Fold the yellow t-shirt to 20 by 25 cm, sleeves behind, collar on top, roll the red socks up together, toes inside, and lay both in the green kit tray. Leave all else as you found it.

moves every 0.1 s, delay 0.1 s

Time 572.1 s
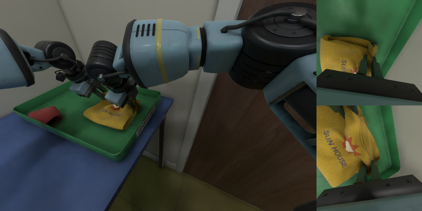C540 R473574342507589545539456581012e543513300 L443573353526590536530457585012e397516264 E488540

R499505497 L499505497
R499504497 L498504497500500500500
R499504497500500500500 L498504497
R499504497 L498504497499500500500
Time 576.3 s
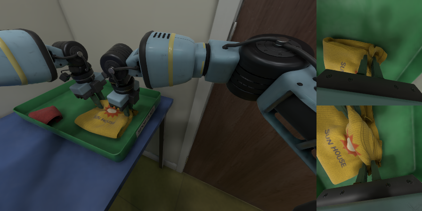C540 R469581334491599514539490592012e548523305 L439580345512599504537492593012e407518271 E488540

R500503501494499502500 L500504500493501503500
R500503501496499501500
L499505500498500501500
hold
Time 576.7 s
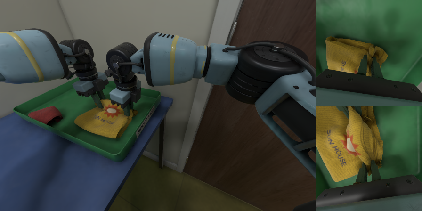C540 R469581334488599506538499592012e549525305 L439580345508600496538500592012e413520274 E488540

L500504500
R500503501499500501510 L500504500499500500510
R500503501499500500504 L500504500499500500504
R500503502499500500503 L501504502499500500503
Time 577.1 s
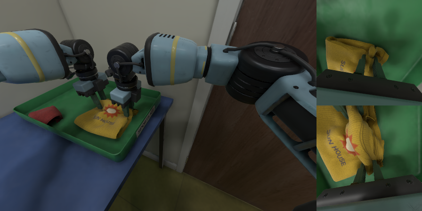C540 R470582334487599506538500592020e549525306 L439580345508600496538501593022e413520274 E488540

R501501503 L501501503
R502501504500500500508 L501502503500500501511
R502501505 L502502504
R501501505500500500508 L502501504500500500508
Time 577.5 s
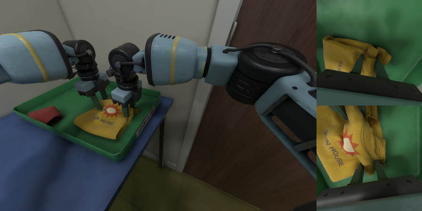C540 R470582335487599505538500593032e549526305 L440581346507600496538501593031e415521275 E488540

R501501504 L502501504
R501501504500500500507 L502502504500500500508
R502501505 L502501505
R502501505500500500509 L502501505500500500508
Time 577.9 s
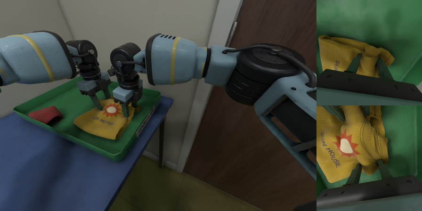C540 R471582337487599505538500593047e549526306 L440581348508600495538501593047e417522276 E488540

R502501504 L502502505
R502501504500500500508 L502502504500500500508
R502501504 L502501504
R501501504500500500507 L502501504500500500507
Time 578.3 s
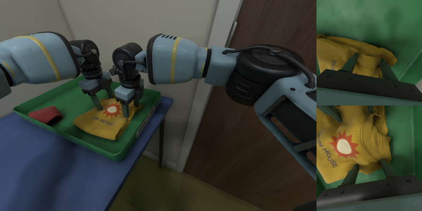C540 R471582339487599505538500593063e549527306 L441581350508600495538501593063e420524277 E488540

R501501505 L502502504
R501502504500500500505 L501502504500500500505
R501501503 L501502504
R501501503500500500503 L501502503500500500503
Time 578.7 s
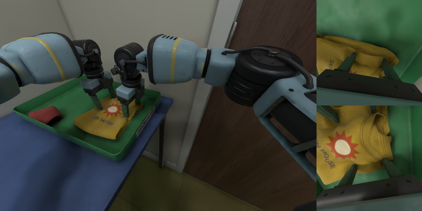C540 R472583341487599505538500593075e549527306 L442581352508600495538501593075e423526278 E488540

R501501503 L501501503
L501502502
R500501502
R500501501
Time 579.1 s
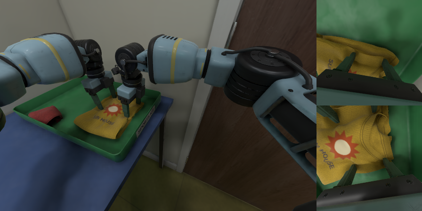C540 R472583341487599505538500593078e549527306 L442581352508600495538501593078e425527279 E488540

hold
hold
R500500501 L500500501
R500498501 L500499501
R500496500 L501498500
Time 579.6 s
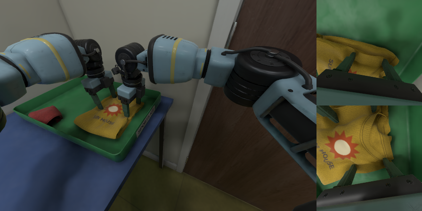C540 R472583342487599505538500593078e549527306 L442581353508600495538501593078e425527279 E488540

R499495500 L500496500
R499494500 L500493500
R500493499 L500493500
R500492499 L500492500
